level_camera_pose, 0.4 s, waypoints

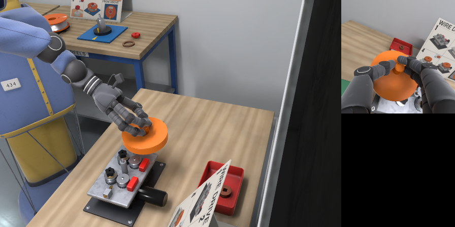R -118 611 741, 76 58 -29, -18 -25 -95, 11, tips 0 -18 176, 15 7 174, -15 23 179. Base. Camera 809, -4 61 79, 100 6 0
R471653435576558471482475405011t500500500i500500500m500500500 B500500500

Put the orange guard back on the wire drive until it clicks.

R456650418576558471482475405000t500505498i500504502m500487496
